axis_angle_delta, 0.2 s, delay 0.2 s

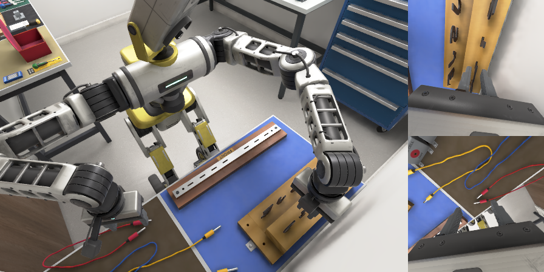R 364 -301 878, 0 0 -100, -44 -90 0, 66. L 583 85 840, 0 0 -100, 100 4 0, 22. Base. Camera 631 -213 1439, -53 29 -79, 56 82 -7

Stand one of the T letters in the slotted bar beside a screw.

right position: 0.0 0.0 0.0; rotation: -0.03 0.94 -0.35 0.2
left position: 0.0 0.0 -1.2
base: 0.0 0.0 0.0
